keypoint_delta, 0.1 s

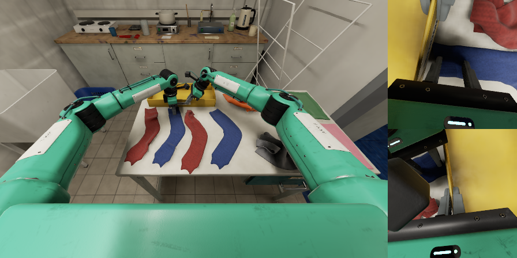R -41 521 623, -57 82 0, 0 0 100, 5. L -120 548 573, 1 100 0, 21 0 -98, 40. Base. Head 0 52. Camera 1426, 0 79 62, 100 0 0

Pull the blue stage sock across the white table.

R500500499500499507500499498 L500502500499500500500500500 B500500500 E500500
